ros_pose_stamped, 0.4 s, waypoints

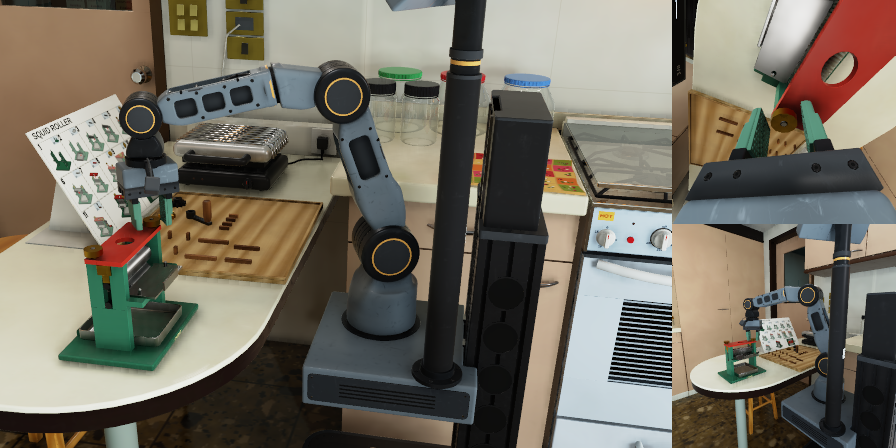R 466 149 960, -1 1 -100, 77 64 0, 41. Base. Camera -53 1248 1436, 15 -91 -38, -98 -18 2
pose: {position: {x: 0.4663, y: 0.1493, z: 0.9603}, orientation: {x: -0.427, y: -0.904, z: -0.001, w: 0.007}}
gripper: {position: 0.0411}
base: {forward: 0.0000, left: 0.0000, turn_left: 0.000}

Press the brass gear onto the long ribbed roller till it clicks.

pose: {position: {x: 0.4663, y: 0.1495, z: 0.9712}, orientation: {x: -0.428, y: -0.904, z: -0.001, w: 0.007}}
gripper: {position: 0.0391}
base: {forward: 0.0001, left: 0.0000, turn_left: 0.000}
